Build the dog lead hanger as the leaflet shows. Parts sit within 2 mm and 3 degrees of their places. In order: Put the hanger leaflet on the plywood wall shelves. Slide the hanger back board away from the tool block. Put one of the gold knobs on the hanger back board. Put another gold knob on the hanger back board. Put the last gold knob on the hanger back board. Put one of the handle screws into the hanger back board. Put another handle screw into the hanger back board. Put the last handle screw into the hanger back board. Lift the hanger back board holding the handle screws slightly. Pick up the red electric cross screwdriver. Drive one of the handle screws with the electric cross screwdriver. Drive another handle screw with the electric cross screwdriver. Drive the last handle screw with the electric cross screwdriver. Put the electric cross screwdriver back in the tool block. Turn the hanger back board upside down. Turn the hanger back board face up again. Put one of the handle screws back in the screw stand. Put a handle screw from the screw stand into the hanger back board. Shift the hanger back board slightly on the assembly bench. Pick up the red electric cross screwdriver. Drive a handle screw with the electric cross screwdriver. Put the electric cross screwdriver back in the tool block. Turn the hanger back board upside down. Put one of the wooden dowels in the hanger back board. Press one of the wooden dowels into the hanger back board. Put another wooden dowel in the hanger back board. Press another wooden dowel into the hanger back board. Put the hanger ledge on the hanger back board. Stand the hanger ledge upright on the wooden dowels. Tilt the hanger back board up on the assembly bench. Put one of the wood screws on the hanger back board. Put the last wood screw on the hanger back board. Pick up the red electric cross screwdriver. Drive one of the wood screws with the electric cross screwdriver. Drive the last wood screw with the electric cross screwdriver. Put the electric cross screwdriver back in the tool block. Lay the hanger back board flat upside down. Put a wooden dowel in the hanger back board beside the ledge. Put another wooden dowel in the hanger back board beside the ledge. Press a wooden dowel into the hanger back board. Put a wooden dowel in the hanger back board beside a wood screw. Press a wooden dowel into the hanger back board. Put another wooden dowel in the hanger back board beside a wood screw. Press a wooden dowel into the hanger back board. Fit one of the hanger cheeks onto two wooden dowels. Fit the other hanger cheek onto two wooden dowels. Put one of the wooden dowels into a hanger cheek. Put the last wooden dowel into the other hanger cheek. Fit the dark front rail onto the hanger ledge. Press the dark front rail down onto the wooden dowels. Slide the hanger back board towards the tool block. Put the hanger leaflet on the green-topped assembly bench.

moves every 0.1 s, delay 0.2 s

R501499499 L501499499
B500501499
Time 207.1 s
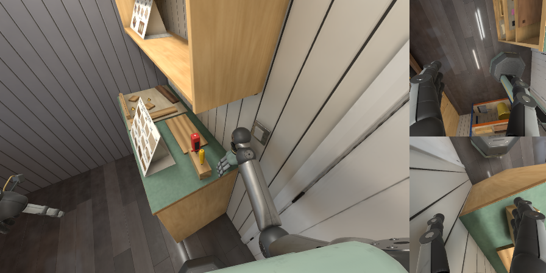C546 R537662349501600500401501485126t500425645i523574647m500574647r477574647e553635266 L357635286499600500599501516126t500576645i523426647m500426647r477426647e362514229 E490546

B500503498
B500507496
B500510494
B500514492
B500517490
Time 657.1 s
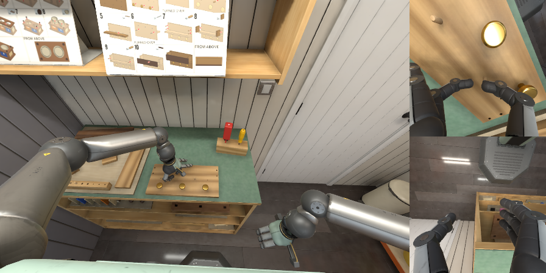C547 R570684276499600500400499491084t500448645i523549646m500550647r477550647e634587248 L457686348502600503432503427013t500515625i523398630m500485630r477398629e403582308 E502547

Lt500503506
Lt500503507
L500501500t500503508
L500492500
L500483499t500503506e495488502
L499476499t500502502e494485502
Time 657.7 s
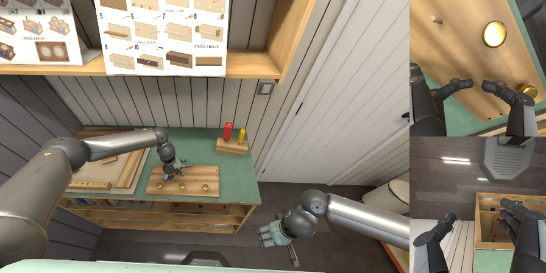C547 R570684276499600500400499491084t500448645i523549646m500550647r477550647e634587248 L457685348502600503432503427013t500516628i523398630m500485630r477398629e403582308 E502547

L499475498t500499498
L499481497t500498496
L499489498
L499496500
hold
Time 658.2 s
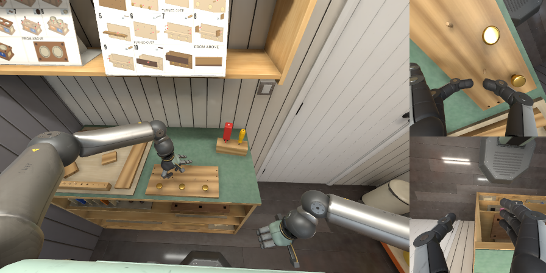C547 R571684275499600500400499491084t500448645i523549646m500550647r477550647e634587247 L458676347503600503432504427015t500517631i523398630m500485630r477398629e400576308 E502547

hold
hold
Lt500504504i500501501m500496504r500502502
Lt500518514i500509507m500482514r500510508
Lt500539519i500519513m500460518r500520514
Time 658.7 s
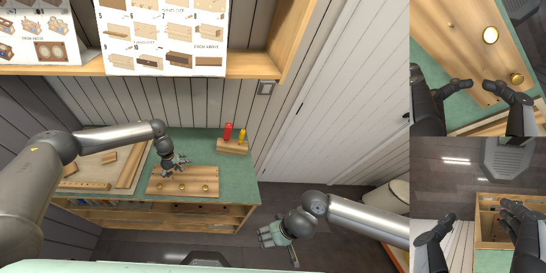C547 R570684275499600500400499491084t500448645i523549646m500550647r477550647e634587247 L458675348502600503432504427014t500517629i523398630m500485631r477398629e400576307 E502547

Lt500549513i500524514m500453512r500525515
Lt500541504i500519510m500460503r500520511
Lt500528497
Li500505502m500489498r500505502
hold
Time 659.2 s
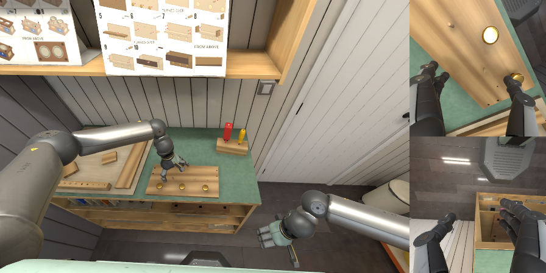C547 R570684275499600500400499491084t500448645i523549646m500550647r477550647e634587247 L457675348502600503432504427115t500565648i523423645m500433649r477423646e400576308 E502547

Lt500502499i500502500m500499499
L499495499t500497499i500505500m500503499r500504500
L499490499t500494500i500507500m500507500r500507500
L500487499t500491500i500509500m500509500r500510500
L500489498t500490500i500510500m500510500r500510500e500491503
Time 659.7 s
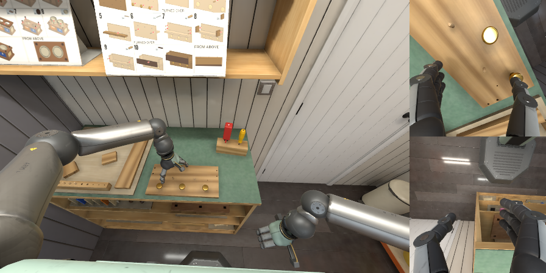C547 R570684275499600500400499491084t500448645i523549646m500550647r477550647e634587247 L457673348502600503432504427125t500572645i523429647m500429647r477429647e399576308 E502547

L499493498t500491500i500511500m500510500r500510500e501492503
Lt500493499i500504499m500503499r500504499
Li500504500m500503500r500504500
L499500499t500504500i500501500m500501500r500501500
Lt500505500m500501500
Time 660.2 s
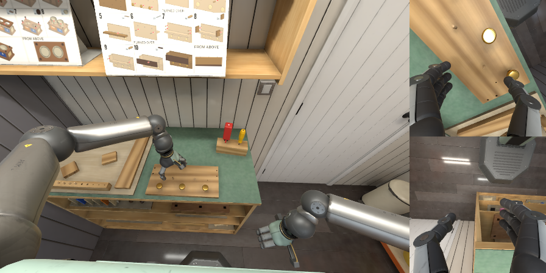C547 R570684275499600500400499491084t500448645i523549646m500550647r477550647e634587247 L457670348503600503432504427101t500560645i523442647m500441647r477442647e399572308 E502547

Lt500501500i500501500m500502500r500501500
Lt500498500m500499500r500499500 B500501500
Lt500494500i500502500m500501500r500502500 B503510500
Lt500498500i500501500r500501500 B508523499
Lt500498500m500500499r500501500 B512533499
Lt500495500i500502500m500502500r500502500 B513534499
Lt500499500i500500501m500499500r500499500 B509525500
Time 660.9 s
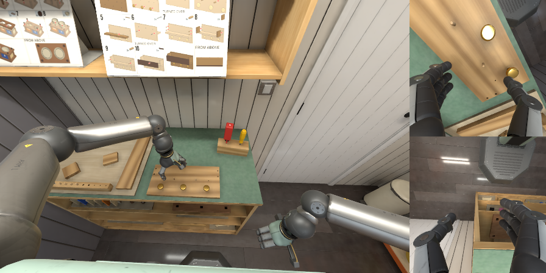C547 R569685276499600500400499491084t500448645i523549646m500550647r477550647e631587248 L456669348502600503432504427099t500559645i523444647m500443647r477444647e396573309 E502547

Li500499500m500501500r500499500
Lt500501500i500499500r500499500
hold
Lr500501500
hold
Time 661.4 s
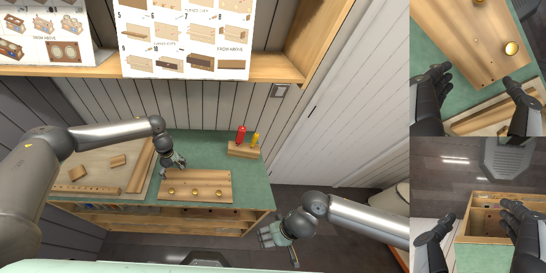C547 R572683274500600499400500491084t500448645i523549646m500550647r477550647e639586244 L459671346504600502432504427097t500558645i523444647m500444647r477443647e403572306 E502547

hold
hold
hold
hold
hold
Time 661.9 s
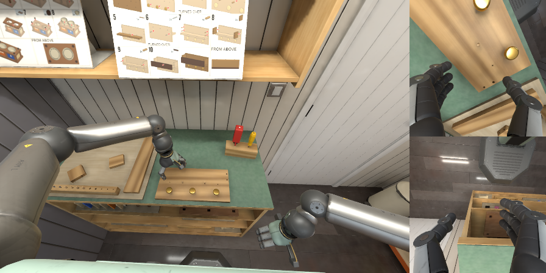C547 R570684275499600500400499491084t500448645i523549646m500550647r477550647e635587247 L457670348503600503432504427096t500558645i523444647m500444646r477444647e399572308 E502547

L491499503500504500500
L480500509500509500500
L469501513500513500500
R498499500 L465500515500515501500
L462499517500517501500
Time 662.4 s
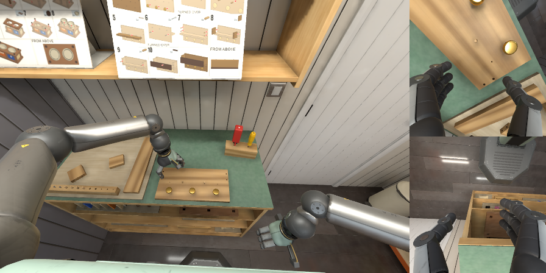C547 R570684275499600500400499491084t500448645i523549646m500550647r477550647e634587247 L453670349502600502427503431096t500558645i523444647m500444646r477444647e396572308 E502547

L463499516500518501500
L463500516500519501500
L465500516500519500500
L464500516500519501500e500491502
L463500516500518501500
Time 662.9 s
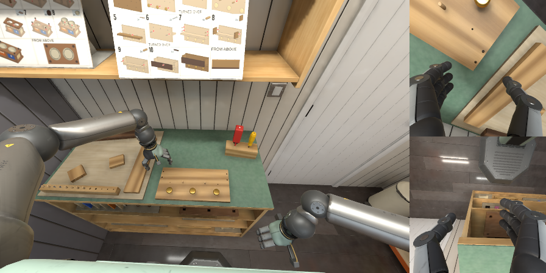C547 R570684275499600500400499491084t500448645i523549646m500550647r477550647e634587247 L435670358501600501410502457096t500558645i523444647m500444646r477444647e392568305 E502547

L462499518500518501500
L460501518500518501500
L464505516500517500500
L469510514500514500500
L482514508501508500500
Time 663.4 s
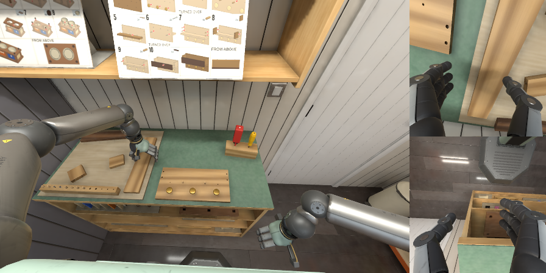C547 R571684275499600500400499491084t500448645i523549646m500550647r477550647e634587247 L415671368501600500401501490096t500558645i523444647m500444646r477444647e393565306 E502547

L493514502501503501500
L498509499
hold
hold
L500499498500500500500
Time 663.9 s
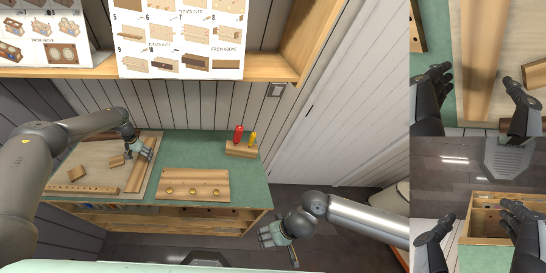C547 R571684275499600500400499491084t500448645i523549646m500550647r477550647e635587246 L405677372500600500400500504096t500558645i523444647m500444646r477444647e397569308 E502547

hold
hold
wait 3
L500507499
L499514500500499500500
L499516500
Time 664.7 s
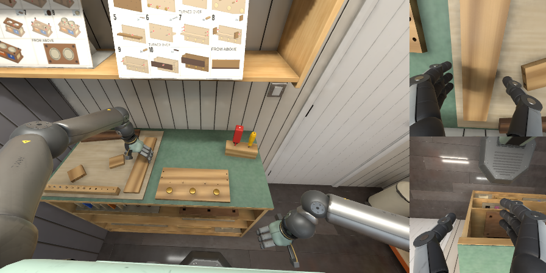C547 R571684275499600500400499491084t500448645i523549646m500550647r477550647e634587247 L405677372500600500400500504096t500558645i523444647m500444646r477444647e397569308 E502547

L499514500
L500511499
L500509498
L500505498
hold
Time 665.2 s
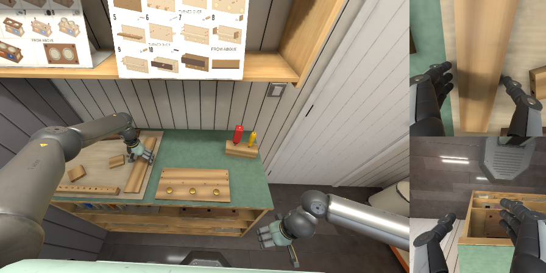C547 R571684275499600500400499491084t500448645i523549646m500550647r477550647e634587246 L405685373500600500400500503096t500558645i523444647m500444646r477444647e402574309 E502547

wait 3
Lt500497500i500503500m500504500r500503500
Lt500495500i500504500m500505500r500505500
Li500505500m500505500
Li500505500m500506500r500505500
Lt500498500i500505500m500505500r500505500
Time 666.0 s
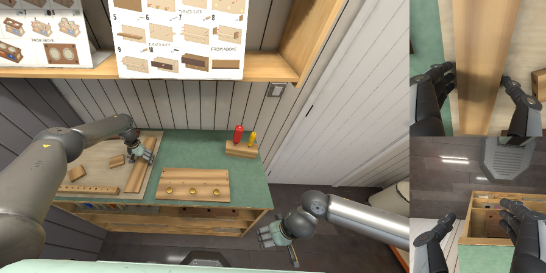C547 R571684275499600500400499491084t500448645i523549646m500550647r477550647e634587247 L405686373500600500400500503091t500556645i523446647m500447646r477446647e403575309 E502547

Lt500498500i500505500m500505500r500505500
Lt500497500i500505500m500505500r500505500
Lt500496500i500505500m500505500r500505500
Lt500496500i500505500m500505500r500505500
Lt500495500i500505500m500500501r500505500
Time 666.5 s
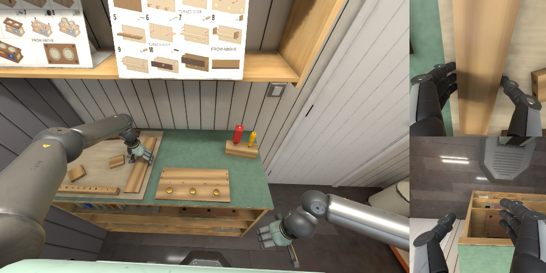C547 R571684275499600500400499491084t500448645i523549646m500550647r477550647e634587247 L405686373500600500400500503081t500553645i523453647m500454646r477453647e403575309 E502547

Lt500499500i500500499m500501500r500500499
Lt500489500i500504500m500506500r500504500
Lt500478498i500510499m500512499r500510499
Lt500469496i500515499m500516499r500515499
Lt500471496i500515499r500515499
Lt500470495i500517498m500518498r500517498
L500495499
L500488499m500517498
L500479499
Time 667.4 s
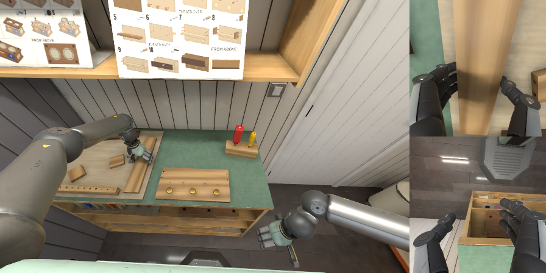C547 R571684275499600500400499491084t500448645i523549646m500550647r477550647e635587247 L405686373500600500400500503074t500548645i523457646m500457647r477457646e403575309 E502547

L500472498501499500500
L504472497501497500500
L511477495500494500500
L520485494500489500500
L526492493500485500500e502497502
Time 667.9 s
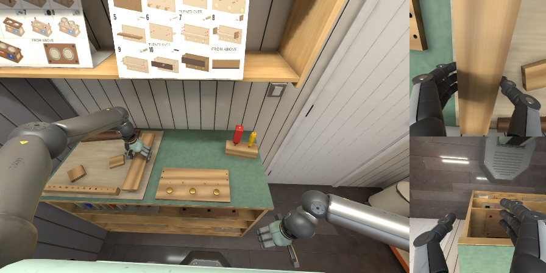C547 R571684275499600500400499491084t500448645i523549646m500550647r477550647e635587246 L406677372500600501400500501074t500548645i523457646m500457647r477457646e396569307 E502547

L530495491499483500500
L532495491499482500500
L532496490500482500500
L531496490500482500500
L531496490500482500500
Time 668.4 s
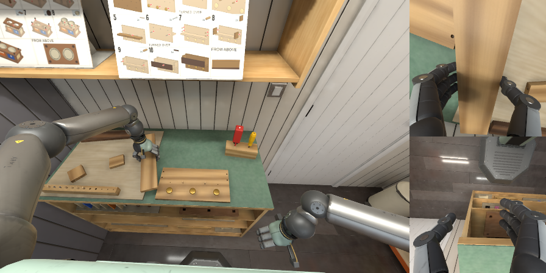C547 R571684275499600500400499491084t500448645i523549646m500550647r477550647e634587246 L421673369500600500404500471074t500548645i523457646m500457647r477457646e396568307 E502547

L532496490500482499500
L531496491500482499500
L531496490500482500500
L531496490500482500500
L531496491500482500500e515504507
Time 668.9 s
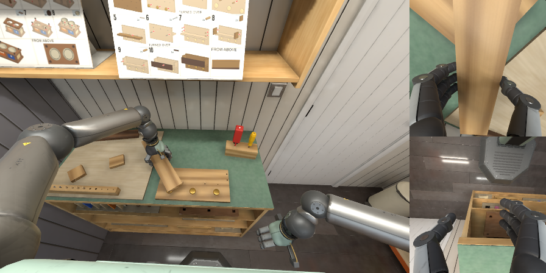C547 R571684275499600500400499491084t500448645i523549646m500550647r477550647e634587246 L438672364500600500419500441074t500548645i523457646m500457647r477457646e399571308 E502547

L531497491499482500500e517504507
L529497491500482500500e515504506
L530497491500482500500e517502507
L529497491500482500500e518498508
L528497491500482500500e518499507
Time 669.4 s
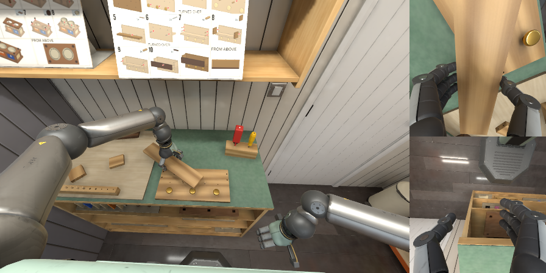C547 R570684275499600500400499491084t500448645i523549646m500550647r477550647e634587246 L453671360500600500441500419074t500548645i523457646m500457647r477457646e405573311 E502547

L529498491500482500500e519499507
L530499491500482500500e522498508
L533498490500482500500e524501507
L534500490500484500500e524507504
L535507489500485500500e527511503
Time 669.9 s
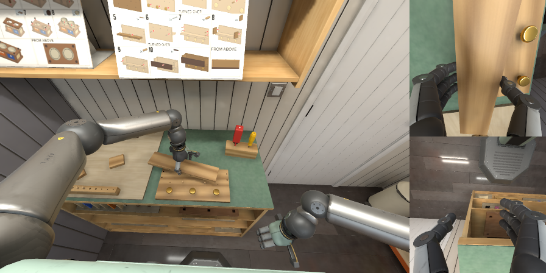C547 R570684275499600500400499491084t500448645i523549646m500550647r477550647e634587246 L471671355500600500475500403074t500548645i523457646m500457647r477457646e415573315 E502547

L527513492500489499500e524512502
L513517495e516511500
L503513498500499500500
L499505498
hold
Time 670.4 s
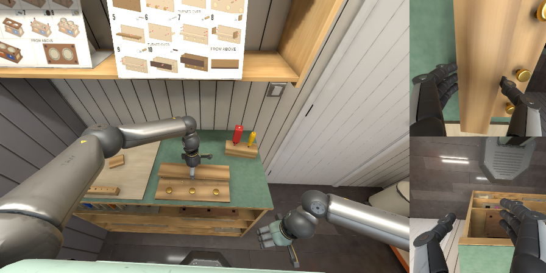C547 R570684275499600500400499491084t500448645i523549646m500550647r477550647e634587247 L484677352500600500493500400074t500548645i523457646m500457647r477457646e426578316 E502547

hold
hold
hold
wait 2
L499498499500499500500
hold
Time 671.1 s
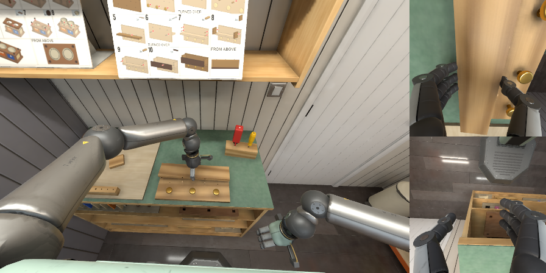C547 R570684275499600500400499491084t500448645i523549646m500550647r477550647e634587246 L484678352500600500493500400074t500548645i523457646m500457647r477457646e427579316 E502547

L499498499
hold
hold
L498504500
L498509501500500499500
L498510501
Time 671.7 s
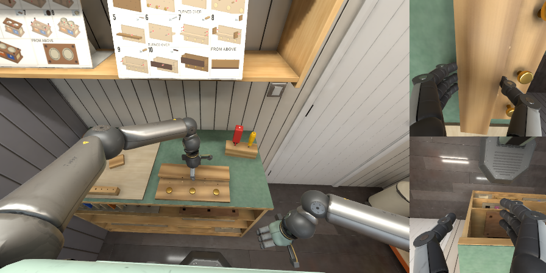C547 R570684275499600500400499491084t500448645i523549646m500550647r477550647e634587246 L484679352500600500494500400074t500548645i523457646m500457647r477457646e427579316 E502547

L498508500
L499507499
L499506499
hold
L499501498
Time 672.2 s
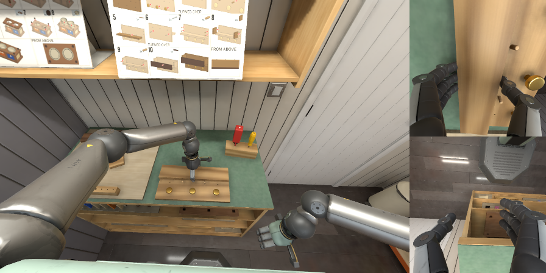C547 R570684275499600500400499491084t500448645i523549646m500550647r477550647e634587246 L484684353501600500494500400074t500548645i523457646m500457647r477457646e428582315 E502547

hold
hold
L499502498t500484499i500508500m500508500r500508500
Lt500499500i500500501m500500501r500500501
Lt500501500i500499500m500499500r500499500
hold
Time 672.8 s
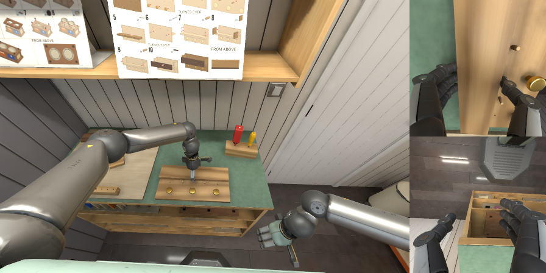C547 R570684275499600500400499491084t500448645i523549646m500550647r477550647e634587247 L484685353501600501494501400074t500549645i523457646m500457647r477457646e428582315 E502547

Lt500501500i500500499m500500499r500500499
Li500499500m500499500r500499500
Lt500504500i500495500m500495500r500495500
Lt500508500i500490500m500490500r500490500
Lt500509500i500490500m500490500r500490500
Lt500505500
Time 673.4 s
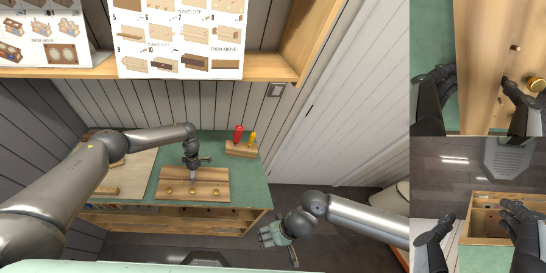C547 R570684275499600500400499491084t500448645i523549646m500550647r477550647e634587247 L484685353501600500494500400080t500552645i523454646m500454647r477454646e429582315 E502547

Lt500501500
Lt500499500
hold
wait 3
L499493499
L499482499
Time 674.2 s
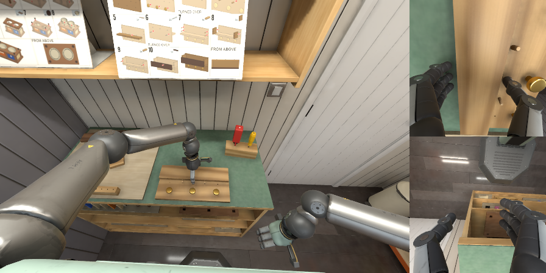C547 R570684275499600500400499491084t500448645i523549646m500550647r477550647e634587247 L484685353501600500494500400095t500558645i523445646m500445647r477445646e429582315 E502547

L499475499
L498477499
L498484499
L499493499
hold
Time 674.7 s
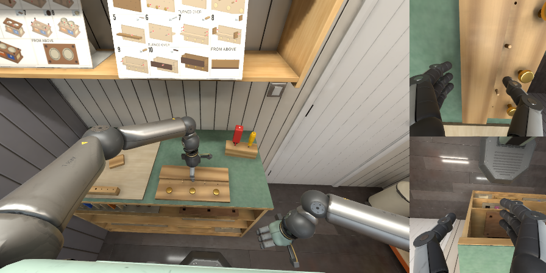C547 R570684275499600500400499491084t500448645i523549646m500550647r477550647e634587247 L484678353501600500494500400095t500558645i523445646m500445647r477445646e426579316 E502547

hold
R494497509500501502500 L496499499501504499500t500498500i500502500m500501500r500503500
R489494520500501503500 L491498500501509497500t500494500i500506500m500505500r500505500
R483492529500501505500 L486497502501512496500
R479490537501502507500 L484496503501514495500m500504500e479492497
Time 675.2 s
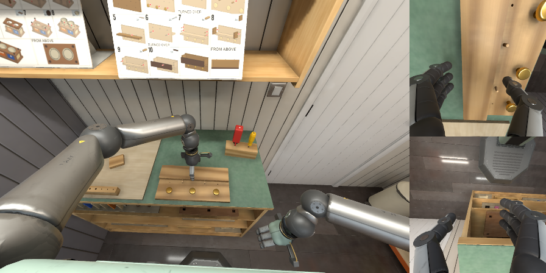C547 R569684277498600500400498491084t500448645i523549646m500550647r477550647e634587247 L483675353501600500492500400095t500558645i523445646m500445647r477445646e425578316 E502547

R478489542500503507500 L483496503501516494500t500499500m500501500r500502500
R477489544500502508500 L483495503501517494500t500489500i500507500m500506500r500508500
R475488547501502509500 L483495502502517494500t500501500i500500501m500501500r500501500
R475488546501503509500 L483495502502517494500t500496500i500502500m500503500r500502500
R475488546500503509500 L483496502502517494500t500503500i500497500m500498500r500497500
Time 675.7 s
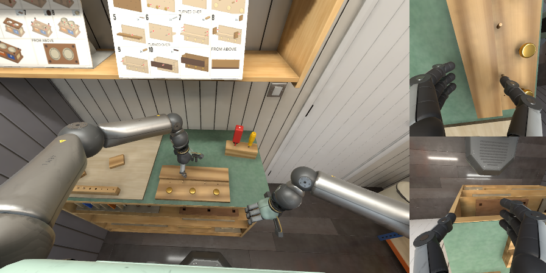C547 R559679297486599500401486495084t500448645i523549646m500550647r477550647e629591258 L476673355510599500465504406084t500551645i523451646m500450647r477451646e414575314 E502547

R476489545500503509500 L484496503502517494500
R476488546500503510500 L485496502503517495500
R476488546500503510500 L485496503503516494500
R476488545500503508500 L485496502503516494500
R476488545500502508500 L485496502504516494500
